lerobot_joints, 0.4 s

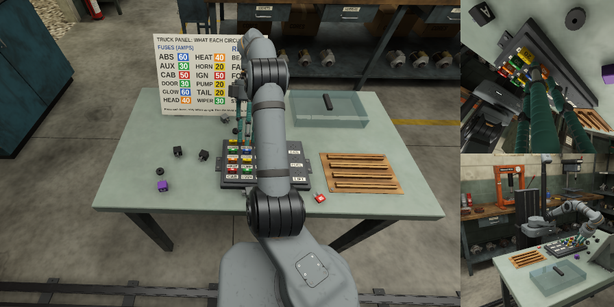R joints -32 27 52 57 -47 135 -134, 502 128 66, -57 2 -82, 82 -1 -57, 39. Torso joints 622. Base. Head 2 54. Camera 14 171 646, 59 2 -81, 3 -100 0
{"j1.pos": -31.7, "j2.pos": 26.8, "j3.pos": 52.0, "j4.pos": 56.6, "j5.pos": -46.6, "j6.pos": 135.1, "j7.pos": -134.5, "grip.pos": 30, "t1.pos": 621.6, "forward.pos": 0.0, "left.pos": 0.0, "turn_left.pos": 0.0, "pan.pos": 1.7, "tilt.pos": 53.7}

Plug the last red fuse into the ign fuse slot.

{"j1.pos": -27.1, "j2.pos": 20.8, "j3.pos": 49.4, "j4.pos": 55.5, "j5.pos": -50.5, "j6.pos": 141.8, "j7.pos": -137.7, "grip.pos": 30, "t1.pos": 621.6, "forward.pos": 0.0, "left.pos": -0.2, "turn_left.pos": 0.0, "pan.pos": 1.6, "tilt.pos": 53.7}
